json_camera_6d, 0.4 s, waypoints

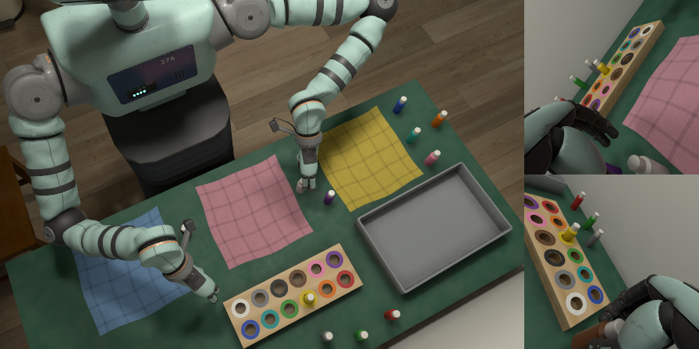R -126 255 978, -3 36 93, 74 63 -22, 17, tips 13 23 105, 18 52 105, 4 53 105. L 108 5 1126, -2 37 93, -20 -91 36, 46, tips 13 -10 104, 18 -68 105, 3 -69 106. Base. Camera 1152, 1 -36 -93
{"right": {"position": [-0.126, 0.255, 0.978], "rotation": [0.671, -0.684, 0.287, 0.741, 0.633, -0.224], "gripper": 0.017, "thumb": [0.013, 0.023, 0.105], "index": [0.018, 0.052, 0.105], "middle": [0.004, 0.053, 0.105]}, "left": {"position": [0.108, 0.005, 1.126], "rotation": [-0.980, 0.181, -0.087, -0.200, -0.913, 0.357], "gripper": 0.046, "thumb": [0.013, -0.010, 0.104], "index": [0.018, -0.068, 0.105], "middle": [0.003, -0.069, 0.106]}, "base": [0.000, 0.000, 0.000]}

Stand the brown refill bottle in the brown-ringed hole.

{"right": {"position": [0.034, 0.232, 0.997], "rotation": [0.560, -0.765, 0.317, 0.828, 0.528, -0.188], "gripper": 0.002, "thumb": [0.014, 0.034, 0.102], "index": [0.018, 0.046, 0.103], "middle": [0.004, 0.048, 0.104]}, "left": {"position": [0.108, 0.005, 1.126], "rotation": [-0.980, 0.181, -0.087, -0.200, -0.912, 0.357], "gripper": 0.046, "thumb": [0.013, -0.010, 0.104], "index": [0.018, -0.068, 0.105], "middle": [0.003, -0.068, 0.106]}, "base": [0.000, 0.000, 0.000]}
